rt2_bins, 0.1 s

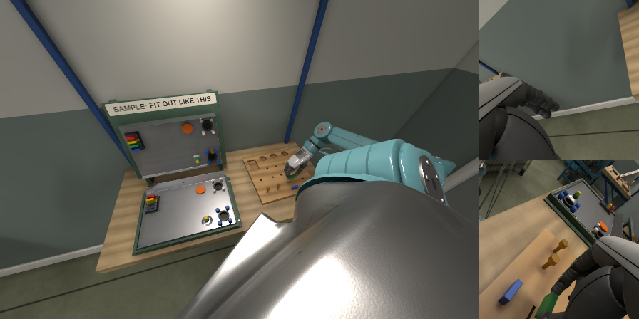R 191 -553 71, 0 0 -100, 52 85 0, 13, tips 15 26 124, 15 65 125, 6 44 72. L 362 302 255, 0 0 -100, -100 0 0, 96, tips 15 12 123, 21 -106 124, 4 -106 125. Base. Head -50 46. Camera 84 -62 633, 45 -53 -72, -76 -65 0

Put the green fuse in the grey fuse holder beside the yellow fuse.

0 138 140 133 128 128 128 255 128 128 128 128 128 128 128 128 128 128 128 128 128 128 128 0 128 128 128 128 128 128 128 128 128 128 128 128 128 128
